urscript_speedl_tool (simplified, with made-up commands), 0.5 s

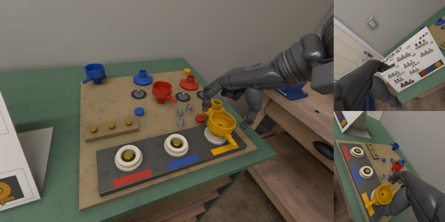R 156 236 258, 0 100 0, -79 0 61, 75, tips 15 2 124, 24 92 125, 6 92 125, -10 40 65, -22 39 57. L -450 12 -39, 0 100 0, 36 0 -93, 96, tips 15 12 123, 21 -106 124, 4 -106 125, -13 -107 122, -28 -104 102. Base. Head -22 30. Camera 345, 6 68 73, 100 -9 0

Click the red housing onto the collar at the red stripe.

right: speedl(in_tool([-0.018, 0.137, -0.022, 0.00, 0.00, 0.46]), a=5)
right: rq_move(56)
right: set_thumb([0.000, 0.000, 0.000])
right: set_index([0.000, 0.000, 0.000])
right: set_middle([0.000, 0.000, 0.000])
right: set_ring([0.000, 0.000, 0.002])
right: set_little([0.002, 0.000, 0.003])
left: speedl(in_tool([0.000, 0.000, 0.000, 0.00, 0.00, 0.00]), a=5)
left: rq_move(0)
left: set_thumb([0.000, 0.000, 0.000])
left: set_index([0.000, 0.000, 0.000])
left: set_middle([0.000, 0.000, 0.000])
left: set_ring([0.000, 0.000, 0.000])
left: set_little([0.000, 0.000, 0.000])
set_base([0.000, 0.000, 0.000])
set_head([0.00, 0.00])
